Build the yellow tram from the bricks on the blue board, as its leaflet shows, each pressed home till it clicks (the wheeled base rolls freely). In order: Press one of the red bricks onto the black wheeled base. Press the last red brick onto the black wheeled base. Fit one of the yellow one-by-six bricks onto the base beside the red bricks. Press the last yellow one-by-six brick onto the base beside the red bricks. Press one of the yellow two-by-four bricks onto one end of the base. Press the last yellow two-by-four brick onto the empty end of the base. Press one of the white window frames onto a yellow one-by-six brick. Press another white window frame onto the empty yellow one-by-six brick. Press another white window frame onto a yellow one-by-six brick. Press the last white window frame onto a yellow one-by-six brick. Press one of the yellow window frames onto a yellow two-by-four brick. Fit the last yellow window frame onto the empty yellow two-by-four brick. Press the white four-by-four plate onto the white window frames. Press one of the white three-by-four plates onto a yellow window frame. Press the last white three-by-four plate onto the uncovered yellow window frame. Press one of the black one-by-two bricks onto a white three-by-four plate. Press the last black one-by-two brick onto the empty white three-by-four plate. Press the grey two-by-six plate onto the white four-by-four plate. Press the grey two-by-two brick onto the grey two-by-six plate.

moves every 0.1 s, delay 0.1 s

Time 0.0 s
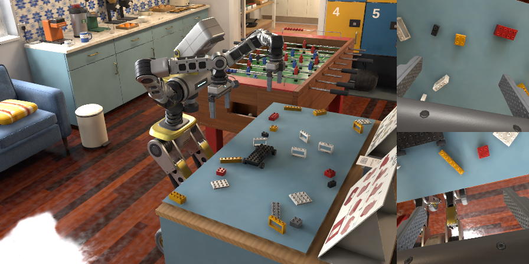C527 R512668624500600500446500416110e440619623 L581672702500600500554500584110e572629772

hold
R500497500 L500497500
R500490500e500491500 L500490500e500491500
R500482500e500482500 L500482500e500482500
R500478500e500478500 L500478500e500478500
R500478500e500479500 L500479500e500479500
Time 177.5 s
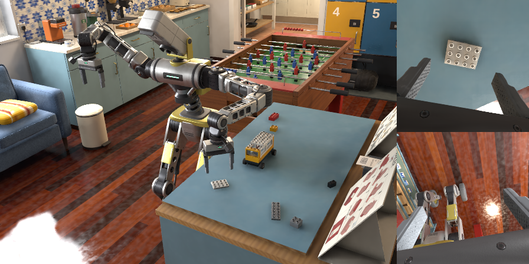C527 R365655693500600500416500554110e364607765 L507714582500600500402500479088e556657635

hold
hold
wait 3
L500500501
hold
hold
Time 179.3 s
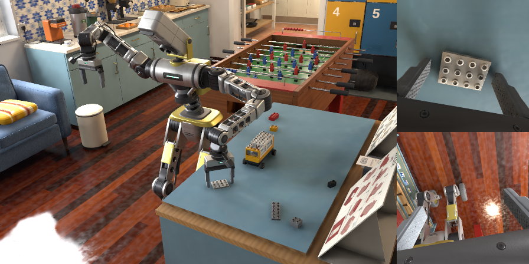C527 R365655693500600500416500554110e364607765 L507729582500600500402500478088e555661635

L500500500500500500460
L500500500500500500460
L500500500500500500490
L500500500500500500490
L500500500500500500490
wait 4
L503486503500502500500
L508472507500505500500
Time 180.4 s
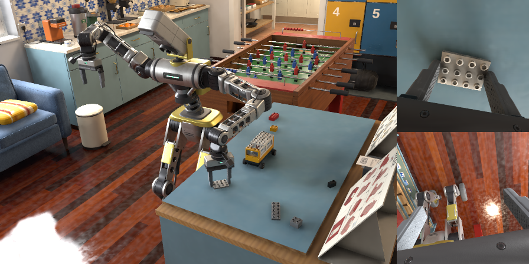C527 R365655693500600500416500554110e364607765 L508729583500600500402500479063e555661635

L518466516500510500500
L527466525501515500500
L534468532501519500500
L539471536501522500500
L542474539500524500500
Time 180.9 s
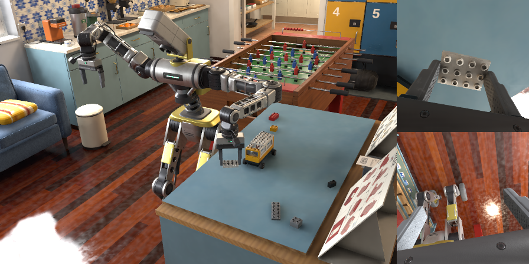C527 R365655693500600500416500554110e364607765 L521711595500600500400500505063e568656646

L542476540500524500500
Re500500500 L541478539501524499500e524503547
L539482536501522499500e518506544
L531491529501518500500e513505538
L522499520501513500500
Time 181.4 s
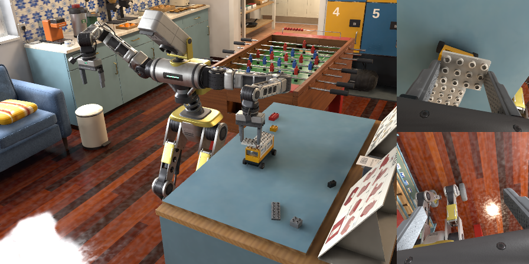C527 R365655693500600500416500554110e364607765 L543699615500600499411501547063e583656672

L511501510
L503501503501502500500
hold
hold
hold
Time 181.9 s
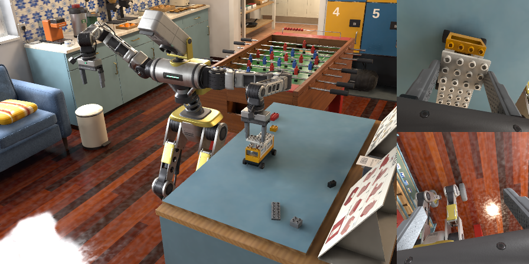C527 R365655693500600500416500554110e364607765 L548699619500600500416500554063e585657679

hold
hold
L499512496499500500500
L497522493
L498517495
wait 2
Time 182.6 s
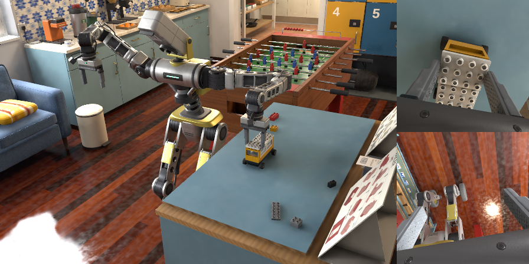C527 R365655693500600500416500554110e364607765 L547706617500600500416500554063e585656678

L500500500
L500501500
L500503500
L500504500
L501505500
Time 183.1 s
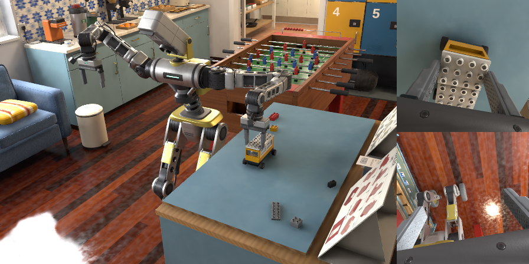C527 R365655693500600500416500554110e364607765 L547706617500600499416500554063e585656678

L501505500500500500500
hold
hold
L501503500
L501501500
L501500500
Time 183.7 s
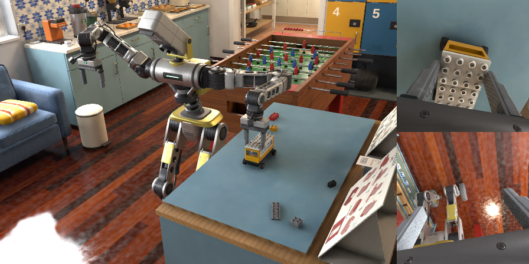C527 R364656693500600500416500554110e364607765 L547706617500600499416500554063e585656679

L501500500500500500510
L500500500500500500508
L500499500
L500492499501500500500
L500486499
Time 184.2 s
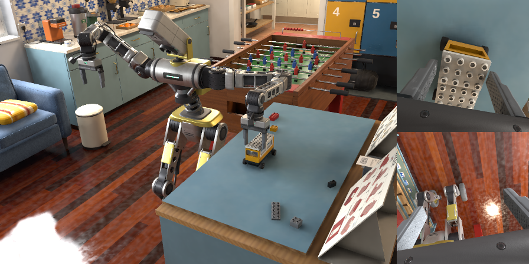C527 R365655693500600500416500554110e364607765 L547706617500600499416500554071e585656679

L499490500501500499500
hold
L500500500500500500500
hold
L500500500500500500467
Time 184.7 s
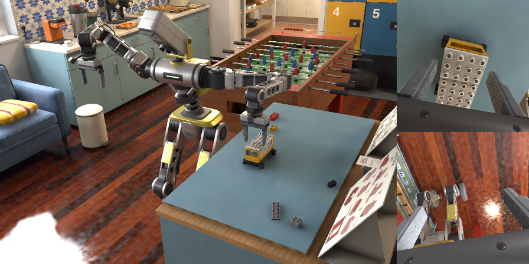C527 R365655693500600500416500554110e364607765 L547702617500600500416500554071e585656677

hold
hold
hold
L500502500
L500505500
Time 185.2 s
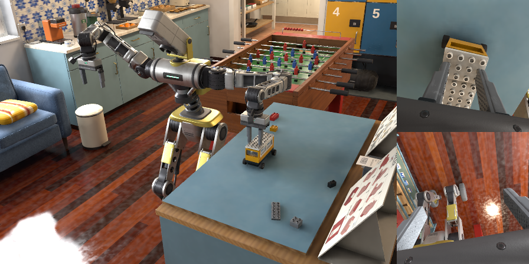C527 R365655693500600500416500554110e364607765 L547702617500600500416500554038e585656677

L500507500
L500509500e499504502
L500511500
L500518501
L500520501
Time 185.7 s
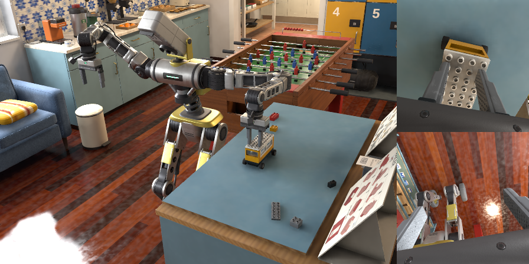C527 R364656693500600500416500554110e364607765 L547704617500600499416501554038e585657678

L501519502
hold
hold
hold
L501504502
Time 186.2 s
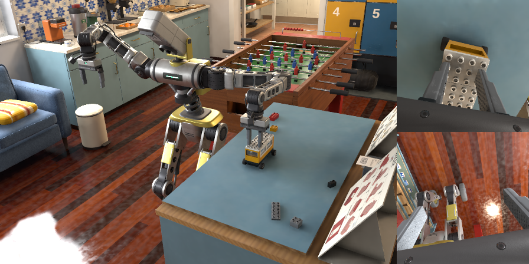C527 R364656694500600500416500554110e364607765 L546705617499600498416500554038e585657678

L504490500501499499500
L515479489498493501500
L530476480495486502518
Re499499500 L543489472493480503500e501503503
L551503466492477503500e500503501
